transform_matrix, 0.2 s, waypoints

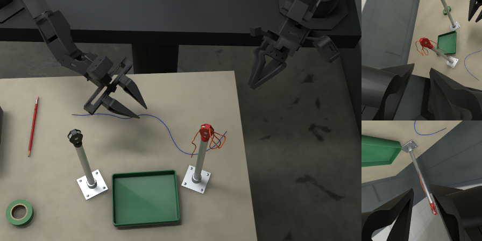R 501 -27 169, 53 80 -29, -80 58 13, 27. L 537 206 359, 66 -44 -61, -67 3 -74, 27. Camera 1031 22 1178, -45 4 -89, 1 100 4
right matrix: -0.274 -0.804 0.528 0.501 -0.162 0.580 0.798 -0.027 -0.948 0.133 -0.289 0.169; gripper: 0.027
left matrix: -0.347 -0.671 0.655 0.537 -0.896 0.031 -0.443 0.206 0.277 -0.741 -0.612 0.359; gripper: 0.027

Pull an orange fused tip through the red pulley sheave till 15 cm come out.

right matrix: -0.291 -0.790 0.539 0.483 -0.166 0.597 0.785 -0.057 -0.942 0.139 -0.305 0.184
left matrix: -0.346 -0.673 0.654 0.528 -0.897 0.032 -0.441 0.211 0.275 -0.739 -0.615 0.360
